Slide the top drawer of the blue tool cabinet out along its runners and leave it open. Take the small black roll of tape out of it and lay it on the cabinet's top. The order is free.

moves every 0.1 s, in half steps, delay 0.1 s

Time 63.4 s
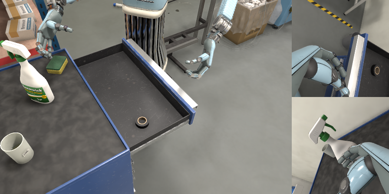C549 R414631435579513440440534428108t516523626i525655627m507655627r489656622l472656603e406635563 L551668441402511481480421558029t516434627i525388627m506388627r489387622l473385606e611612541

L479466457490506465500
L469472441490506465500
L456480428491506467500
L448486421491508467500
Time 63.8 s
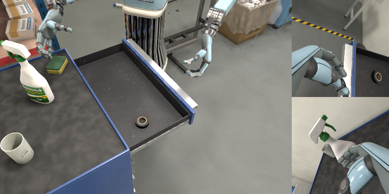C549 R414631436579513440440534428108t516523626i525655627m507655627r489656622l472656603e406635563 L547662432408536484463433564029t516434627i525388627m506388627r489387622l473385606e609618532

L445492422490508465500
L444498429490506465500
L444504438488504466500
L443510446488504466500
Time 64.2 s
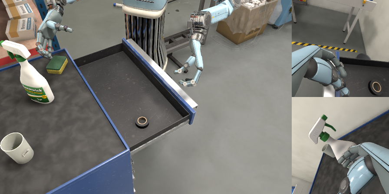C549 R414631435579513440440534428108t516523626i525655627m507655627r489656622l472656603e407635563 L535662415420558486451449571029t516434627i525388627m506388627r489387622l473385606e601628508

L443514452488504466500e438524423
L443516456488504466500e437518430
L443518461488502466500
L444522467488502466500
